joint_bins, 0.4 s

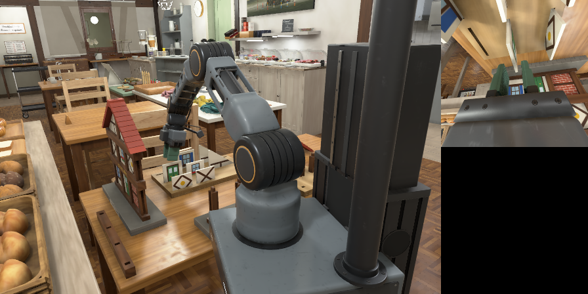R joints 74 48 78 18 58 75, 259 -511 116, 24 10 -97, -37 93 0, 26. Torso joints 463. Base. Camera 258 578 521, -16 -93 -33, -98 18 -4

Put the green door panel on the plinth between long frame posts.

128 140 128 130 117 123 71 128 128 128 128
